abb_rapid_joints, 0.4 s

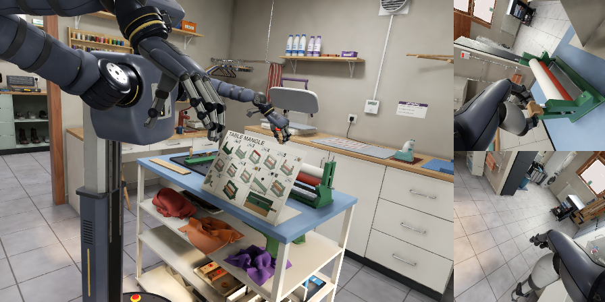R joints 41 119 -26 120 108 -59 17, 392 -444 416, 0 0 -100, 100 0 0, 96, tips 15 -12 123, 21 106 124, 4 106 125, -13 107 122, -28 104 102. L joints 71 97 -79 105 84 -36 -30, 489 531 239, 26 36 -90, -84 54 -3, 24, tips 15 -29 124, 24 -67 125, 6 -67 125, -10 -42 56, -22 -42 51. Torso joints 812. Base. Camera 579 -873 499, -24 94 -24, 96 27 10
T_ROB_R: MoveAbsJ [40.8,118.9,-26.2,119.5,107.7,-58.6,16.7], vmax, fine, tool0;
T_ROB_R: g_MoveTo 96.0;
T_ROB_R: Set_thumb [14.9,-12.1,123.1];
T_ROB_R: Set_index [21.1,105.7,124.2];
T_ROB_R: Set_middle [3.9,106.3,125.3];
T_ROB_R: Set_ring [-12.6,106.7,121.6];
T_ROB_R: Set_little [-28.2,104.4,102.2];
T_ROB_L: MoveAbsJ [70.7,97.1,-78.9,105.3,84.3,-36.1,-29.9], vmax, fine, tool0;
T_ROB_L: g_MoveTo 23.6;
T_ROB_L: Set_thumb [15.3,-28.7,123.8];
T_ROB_L: Set_index [23.5,-67.3,125.0];
T_ROB_L: Set_middle [6.3,-67.3,124.9];
T_ROB_L: Set_ring [-10.1,-42.2,56.0];
T_ROB_L: Set_little [-22.0,-42.2,50.9];
Set_torso [811.6];
Set_base [0.0,0.0,0.0];

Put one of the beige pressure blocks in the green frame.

T_ROB_R: MoveAbsJ [40.6,118.9,-26.0,119.5,107.6,-58.6,16.8], vmax, fine, tool0;
T_ROB_R: Set_thumb [14.9,-12.0,123.1];
T_ROB_L: MoveAbsJ [70.3,96.3,-79.2,104.1,85.7,-36.5,-31.6], vmax, fine, tool0;
T_ROB_L: g_MoveTo 9.0;
T_ROB_L: Set_thumb [18.1,-56.7,112.7];
T_ROB_L: Set_index [21.6,-51.5,120.1];
T_ROB_L: Set_middle [5.6,-52.5,119.0];
T_ROB_L: Set_ring [-10.6,-41.7,56.7];
T_ROB_L: Set_little [-21.4,-41.4,51.6];
Set_base [-0.1,0.0,0.0];
